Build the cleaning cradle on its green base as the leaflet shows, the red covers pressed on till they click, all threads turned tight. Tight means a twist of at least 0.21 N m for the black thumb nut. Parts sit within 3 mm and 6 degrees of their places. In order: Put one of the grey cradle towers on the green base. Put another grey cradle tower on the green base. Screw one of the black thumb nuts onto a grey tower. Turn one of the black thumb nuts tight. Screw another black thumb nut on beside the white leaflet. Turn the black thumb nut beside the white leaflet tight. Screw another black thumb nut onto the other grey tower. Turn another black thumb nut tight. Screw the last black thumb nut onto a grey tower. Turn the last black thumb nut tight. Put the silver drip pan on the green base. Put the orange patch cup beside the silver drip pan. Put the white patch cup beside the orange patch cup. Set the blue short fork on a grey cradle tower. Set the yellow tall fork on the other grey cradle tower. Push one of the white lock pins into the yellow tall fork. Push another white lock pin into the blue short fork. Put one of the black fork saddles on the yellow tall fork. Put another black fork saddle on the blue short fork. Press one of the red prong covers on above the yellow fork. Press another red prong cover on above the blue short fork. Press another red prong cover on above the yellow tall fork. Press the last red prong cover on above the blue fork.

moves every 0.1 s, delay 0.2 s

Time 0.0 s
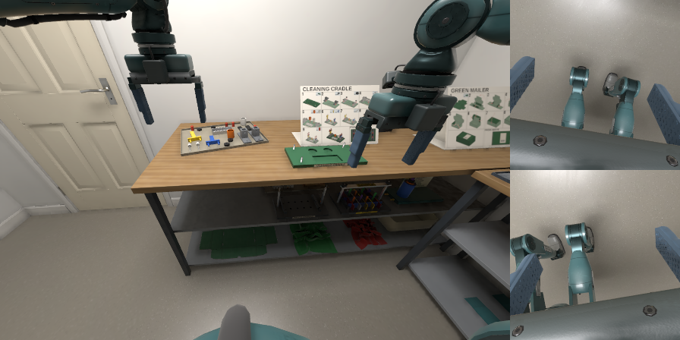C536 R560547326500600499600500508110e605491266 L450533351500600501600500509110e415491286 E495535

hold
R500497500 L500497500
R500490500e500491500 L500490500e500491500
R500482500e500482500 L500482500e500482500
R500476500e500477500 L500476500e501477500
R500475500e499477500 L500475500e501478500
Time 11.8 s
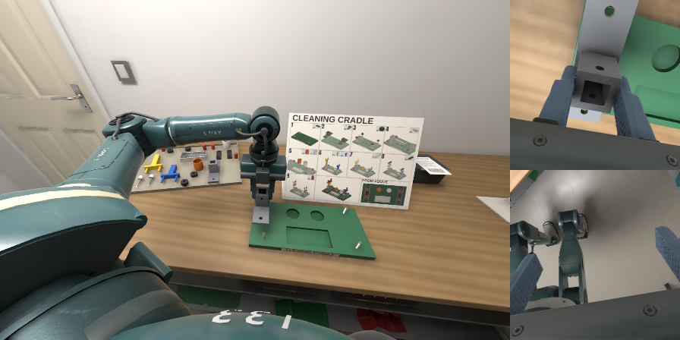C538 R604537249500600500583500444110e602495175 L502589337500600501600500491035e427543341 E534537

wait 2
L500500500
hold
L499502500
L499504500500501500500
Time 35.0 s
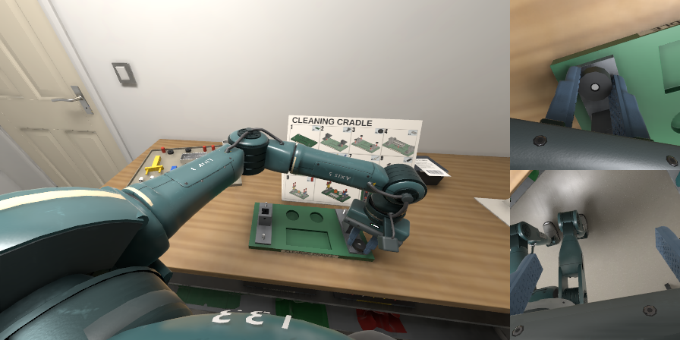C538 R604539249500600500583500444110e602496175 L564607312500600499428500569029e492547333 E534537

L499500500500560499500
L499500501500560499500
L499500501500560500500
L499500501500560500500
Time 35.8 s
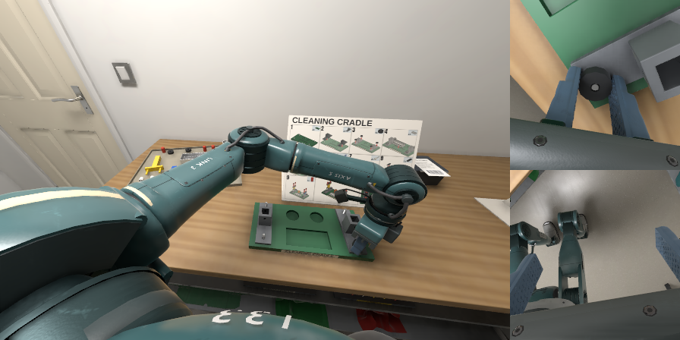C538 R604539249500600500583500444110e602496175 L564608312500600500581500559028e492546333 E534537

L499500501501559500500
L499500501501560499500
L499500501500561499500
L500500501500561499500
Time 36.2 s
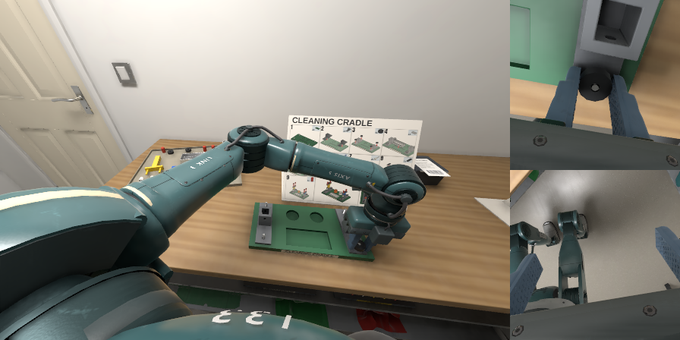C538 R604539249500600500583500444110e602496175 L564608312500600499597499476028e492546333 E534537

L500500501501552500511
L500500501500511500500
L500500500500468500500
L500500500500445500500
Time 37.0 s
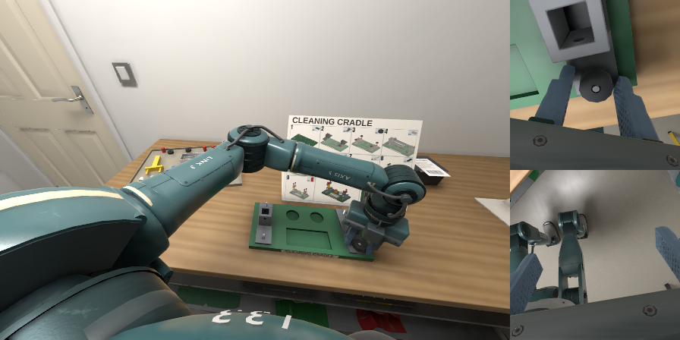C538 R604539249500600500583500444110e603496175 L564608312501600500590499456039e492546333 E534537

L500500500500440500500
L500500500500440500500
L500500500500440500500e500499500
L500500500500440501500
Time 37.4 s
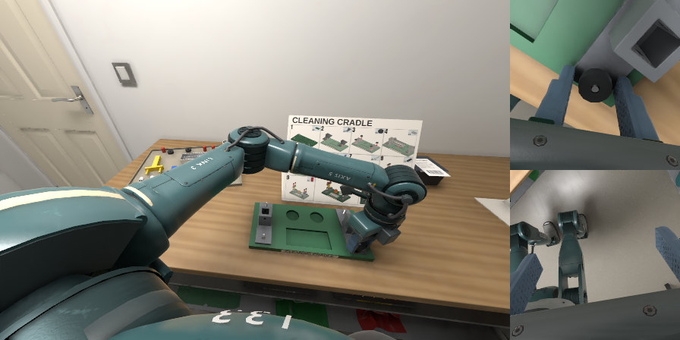C538 R604539249500600500583500444110e602496175 L564608312500600500591500541039e492546333 E534537

L500500500500440500500
L500500500500440500500
L500499500500440500500
L500500500499440501500
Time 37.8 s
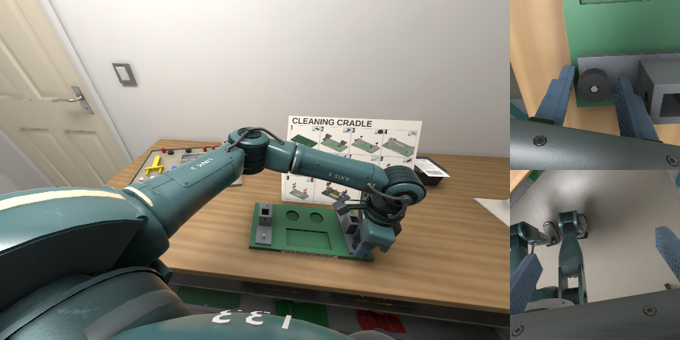C538 R604539249500600500583500444110e603496175 L564608312500600500528500596039e492547333 E534537

L500500500499439501500
L500500500500440501500
L500500500500439501500
L500500499500439500500
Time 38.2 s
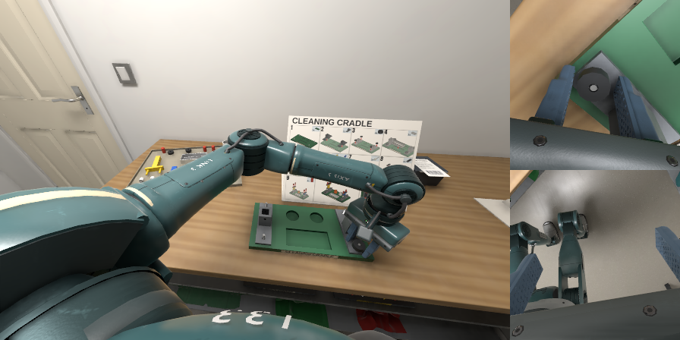C538 R604539249500600500583500444110e603496175 L564608312500600499445501583039e492548333 E534537

L500500500500440500500e499498501
L500500500500440501500
L500500500500440501494
L500500500500440501500
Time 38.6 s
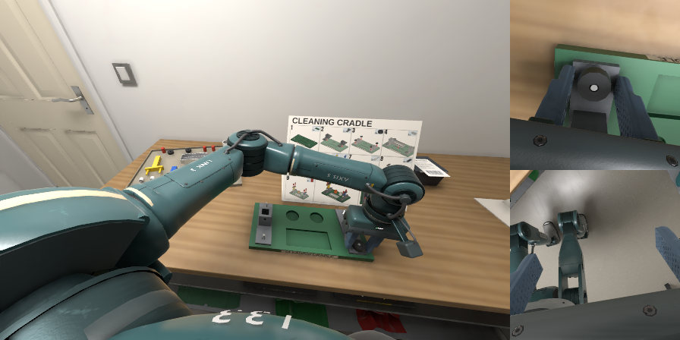C538 R604539249500600500583500444110e603496175 L564608312501600499401501511039e492548333 E534537

L500500500500444501500
L500500500500464500494
L500500500500486500500
L500500500500498500494
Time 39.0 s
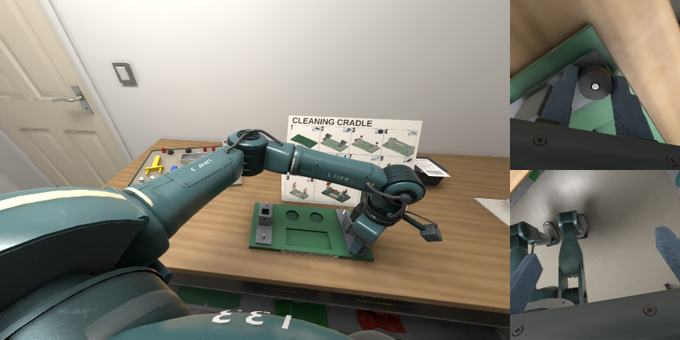C538 R604539249500600500583500444110e603496175 L564608312500600499427500432033e492548333 E534537

L500500500500500500500
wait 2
L500500500500524500500
L500500500500549500500
L500500500500560499500
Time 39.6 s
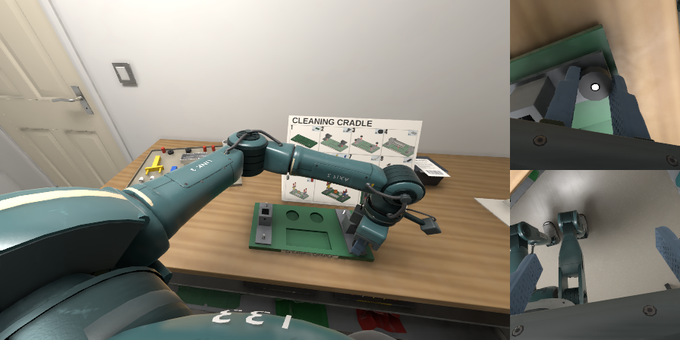C538 R604539249500600500583500444110e603496175 L564608312501600499436500423029e492548333 E534537

L500500500500560499500
L500500500500560499500
L499500500500560499500
L499500500500560499500
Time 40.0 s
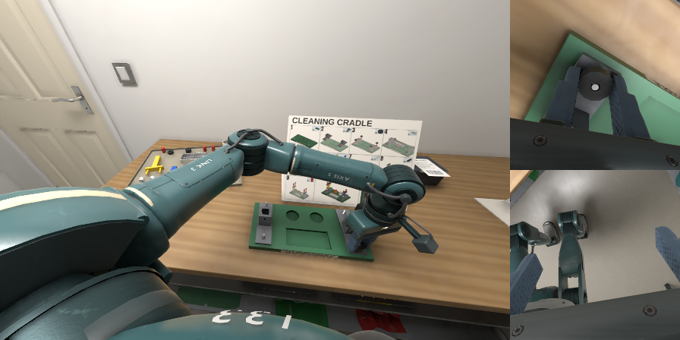C538 R604539249500600500583500444110e603496175 L564608312500600499401500490029e492548333 E534537

L499500500500560499500
L499500500500561499500
L499500500500560499500
L499500500500561499500
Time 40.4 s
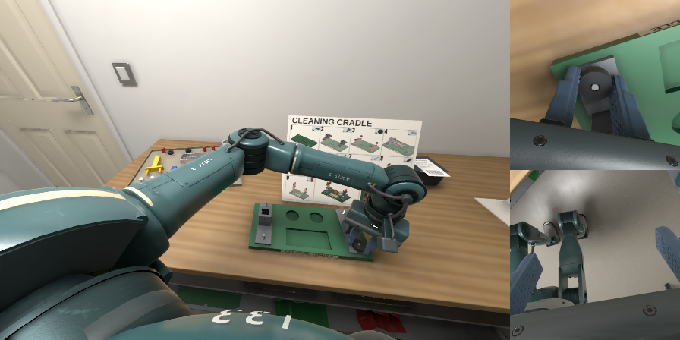C538 R604539249500600500583500444110e602496175 L564608312500600499428500570029e492547333 E534537

L499500500500560499500
L498500501500559500500
L498500501500560500500
L498500501500561500500
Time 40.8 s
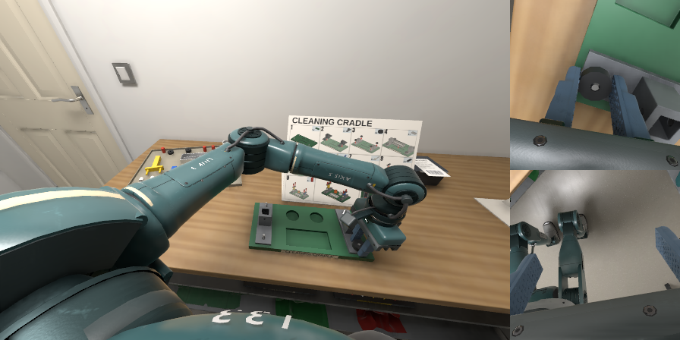C538 R604539249500600500583500444110e603496175 L564608312501600500508500600029e492546333 E534537

L499500501500560500500
L499500501500560500500
L499500501500560499500
L499500501500560499500
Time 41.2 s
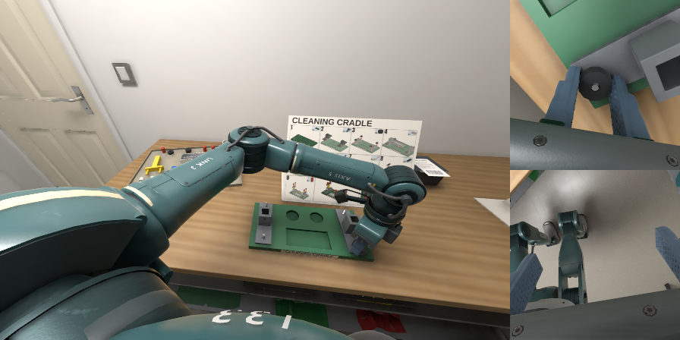C538 R604539249500600500583500444110e603496175 L564608312500600499581500558029e492546333 E534537

L499500501500560499500
L499500501501560499500
L500500501500560499500
L500500501500560499500
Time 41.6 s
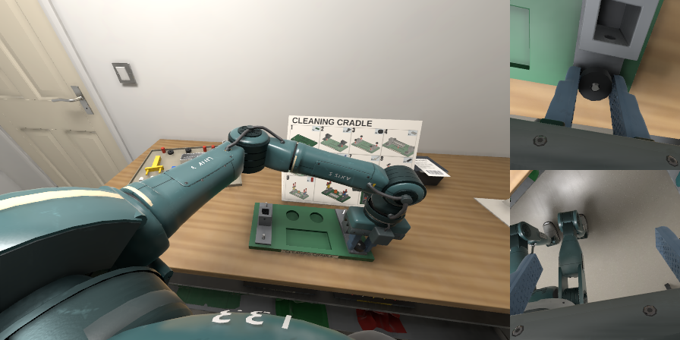C538 R604539249500600500583500444110e603496175 L564608312500600499597500475029e492546333 E534537

L500500501500553499510
L500500501500512499500
L500500501500468500500
L500500501500444500500
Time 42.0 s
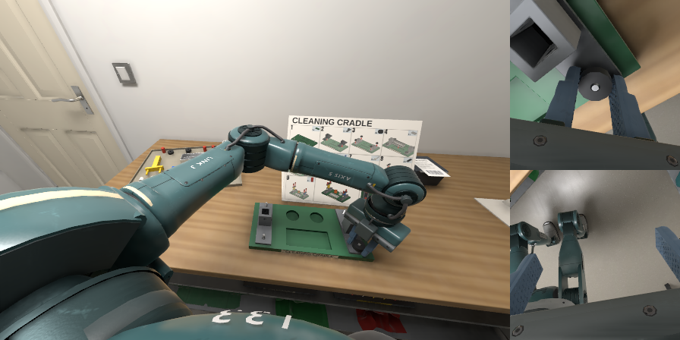C538 R604539249500600500583500444110e603496175 L564608312500600500547500412029e492545333 E534537

L500500500500439500500
L500500500500439500500
L500500500499440500500
L500500500499440500500
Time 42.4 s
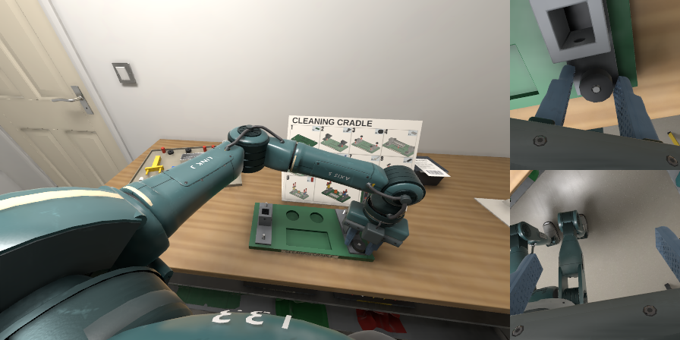C538 R604539249500600500583500444110e603496175 L564608312500600500590500456039e492546333 E534537

L500500500500440501500
L500500499500440501500
L500500499500440501500
L500500500500440500500
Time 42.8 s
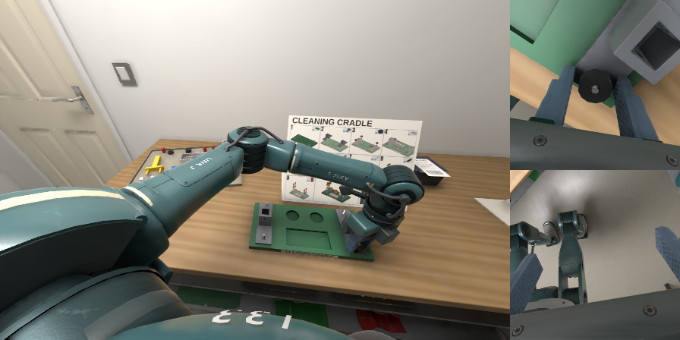C538 R604539249500600500583500444110e603496175 L564608312500600500591500541039e492546333 E534537

L500500500500440500500
L500500500500440501500
L500500500500440501500e500497500
L500500500500439501500
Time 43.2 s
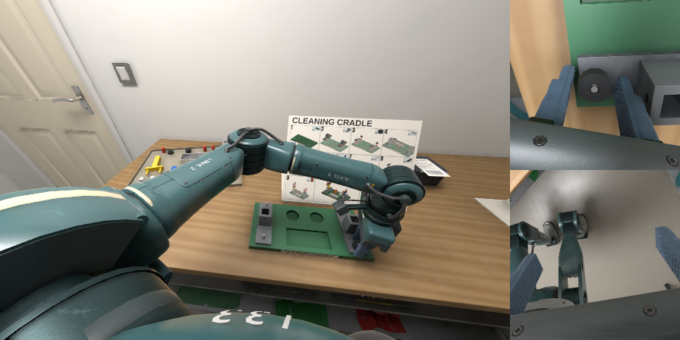C538 R604539249500600500583500444110e603496175 L564608312501600500527500596039e492547333 E534537

L500500500500440500500
L500500500500440500500
L500500500500440501500
L500500500500440501500
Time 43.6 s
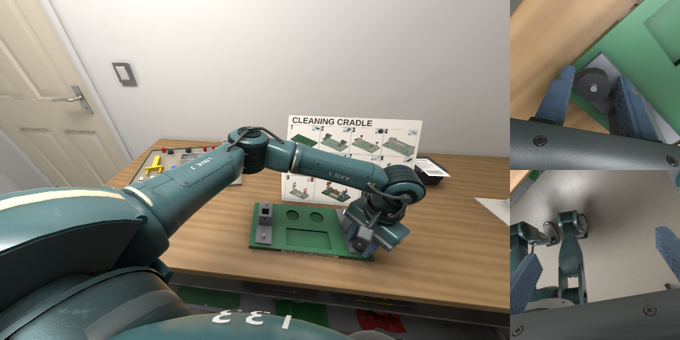C538 R604539249500600500583500444110e603496175 L564608312500600499444501583039e492546333 E534537

L500500500500440501500
L500500500500440500500
L500500500500440500494
L500500500500439500500
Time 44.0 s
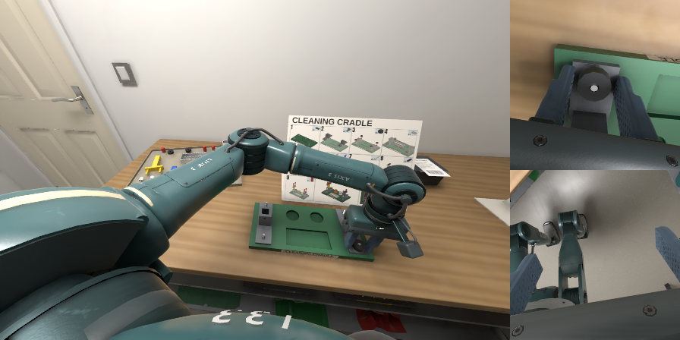C538 R604539249500600500583500444110e603496175 L564608312500600500401500511039e492547333 E534537

L500500500499443501500
L500500500499464501494
L500500500500486500500
L500500500500498500494
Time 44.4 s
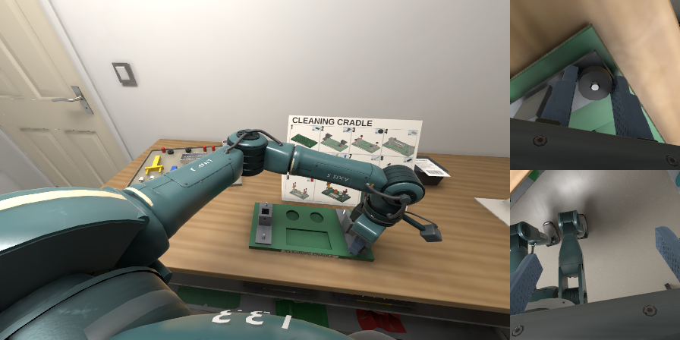C538 R604539249500600500583500444110e603496175 L564608312501600499427500432033e492548333 E534537

hold
hold
hold
L500500500500525500500
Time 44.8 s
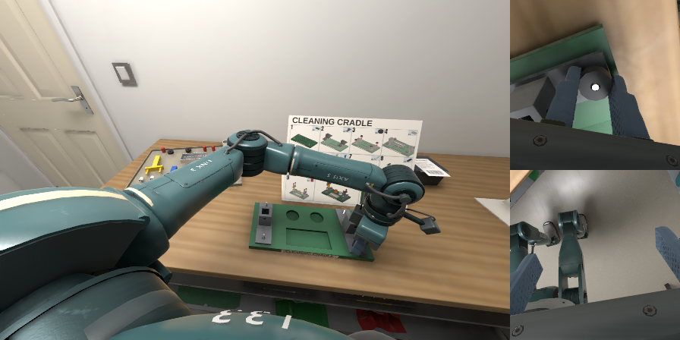C538 R604539249500600500583500444110e603496175 L564608312501600499436500423028e492548333 E534537

L500500500500549500500
L500500500500560499500
L500500500500561499500
L500500499500561499500
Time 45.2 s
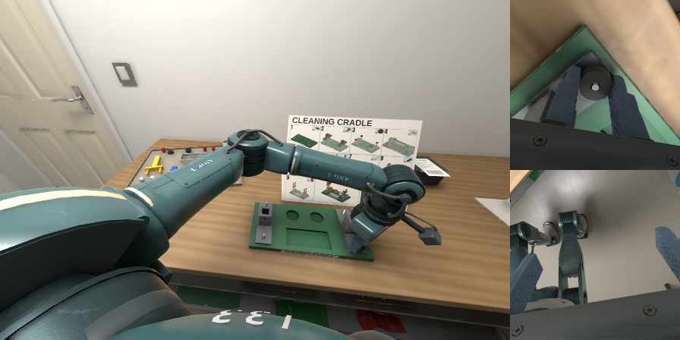C538 R604539249500600500583500444110e602496175 L564608312500600499409500459028e492548333 E534537

L499500499500561499500
L499500499500562499500
L499500499500562499500
L499500500500561499500
